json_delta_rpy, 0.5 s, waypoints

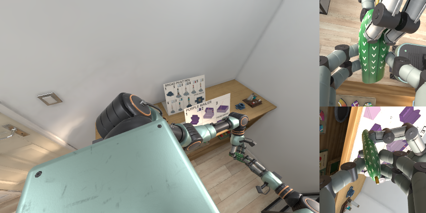R 594 28 172, 4 92 -38, -37 37 85, 17, tips 0 -19 146, 12 16 147, -12 16 147. L 591 64 151, -6 -57 -82, -99 -7 12, 26, tips 0 25 144, 12 -19 145, -12 -17 146. Base. Head 66 49. Camera 88 71 823, 27 60 -75, 91 -41 0

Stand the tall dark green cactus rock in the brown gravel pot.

{"right": {"position": {"x": 0.0, "y": 0.4, "z": 0.3}, "grip": 0.00, "thumb": {"thumb_x": 0.0, "thumb_y": 29.7, "thumb_z": -15.8}, "index": {"index_x": 0.0, "index_y": -22.9, "index_z": -10.1}, "middle": {"middle_x": 0.0, "middle_y": -23.0, "middle_z": -10.6}}, "left": {"position": {"x": 0.7, "y": 0.0, "z": 0.5}, "grip": 0.09, "thumb": {"thumb_x": 0.0, "thumb_y": -26.9, "thumb_z": -11.1}, "index": {"index_x": 0.0, "index_y": 21.9, "index_z": -10.0}, "middle": {"middle_x": 0.0, "middle_y": 19.1, "middle_z": -7.2}}, "base": {"forward": -0.1, "left": -0.5, "turn_left": 0.0}, "head": {"pan": -0.2, "tilt": 0.0}}
